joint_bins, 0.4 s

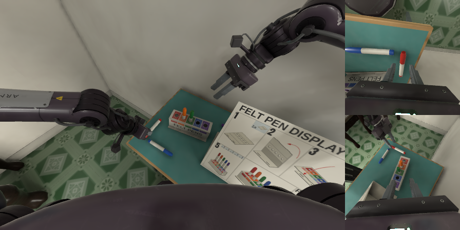R joints 136 64 -119 112 -65 43 61, 448 -185 230, 2 54 -84, 100 -4 0, 38. L joints 115 49 -124 136 -51 -17 -47, 398 104 47, 34 -25 -91, 60 80 0, 38. Torso joints 584. Base. Camera 128 -5 535, 59 -3 -81, -6 -100 0

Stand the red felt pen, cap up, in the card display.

128 128 128 128 128 128 128 87 116 125 124 122 136 118 120 87 128 128 128 128
